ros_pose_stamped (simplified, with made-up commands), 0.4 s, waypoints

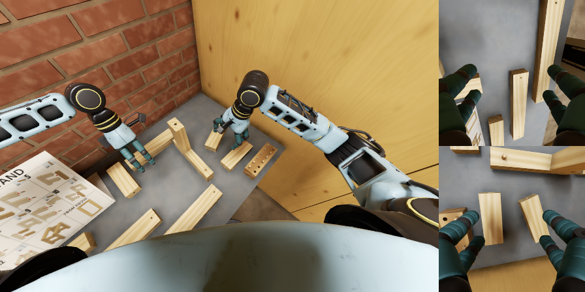R 435 -82 989, 10 22 -97, 77 61 21, 75, tips 19 -47 132, 19 45 132, -19 45 132, -19 -45 132. L 380 221 993, -29 -21 -93, -74 -57 36, 84, tips 19 50 131, 19 -50 131, -19 -49 131, -19 50 131. Base. Camera 121 -8 1449, 51 -7 -86, -13 -99 0
right_pose: {position: {x: 0.4350, y: -0.0823, z: 0.9887}, orientation: {x: -0.427, y: -0.896, z: -0.121, w: 0.003}}
right_gripper: {position: 0.0753}
right_thumb: {thumb_x: 0.0185, thumb_y: -0.0469, thumb_z: 0.1316}
right_index: {index_x: 0.0186, index_y: 0.0446, index_z: 0.1317}
right_middle: {middle_x: -0.0186, middle_y: 0.0453, middle_z: 0.1319}
right_ring: {ring_x: -0.0186, ring_y: -0.0447, ring_z: 0.1317}
left_pose: {position: {x: 0.3799, y: 0.2208, z: 0.9926}, orientation: {x: 0.883, y: -0.432, z: -0.086, w: 0.162}}
left_gripper: {position: 0.0835}
left_thumb: {thumb_x: 0.0187, thumb_y: 0.0501, thumb_z: 0.1310}
left_index: {index_x: 0.0186, index_y: -0.0496, index_z: 0.1310}
left_middle: {middle_x: -0.0186, middle_y: -0.0495, middle_z: 0.1311}
left_ring: {ring_x: -0.0186, ring_y: 0.0499, ring_z: 0.1309}
base: {forward: 0.0000, left: 0.0000, turn_left: 0.000}

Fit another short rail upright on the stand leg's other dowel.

right_pose: {position: {x: 0.5368, y: -0.0534, z: 0.8739}, orientation: {x: -0.298, y: -0.942, z: 0.005, w: -0.156}}
right_gripper: {position: 0.0799}
right_thumb: {thumb_x: 0.0185, thumb_y: -0.0484, thumb_z: 0.1314}
right_index: {index_x: 0.0186, index_y: 0.0478, index_z: 0.1314}
right_middle: {middle_x: -0.0186, middle_y: 0.0485, middle_z: 0.1316}
right_ring: {ring_x: -0.0186, ring_y: -0.0479, ring_z: 0.1314}
left_pose: {position: {x: 0.3797, y: 0.2210, z: 0.9926}, orientation: {x: 0.883, y: -0.432, z: -0.086, w: 0.162}}
left_gripper: {position: 0.0837}
left_thumb: {thumb_x: 0.0187, thumb_y: 0.0503, thumb_z: 0.1310}
left_index: {index_x: 0.0186, index_y: -0.0497, index_z: 0.1310}
left_middle: {middle_x: -0.0186, middle_y: -0.0496, middle_z: 0.1311}
left_ring: {ring_x: -0.0186, ring_y: 0.0496, ring_z: 0.1309}
base: {forward: -0.0001, left: -0.0001, turn_left: 0.000}
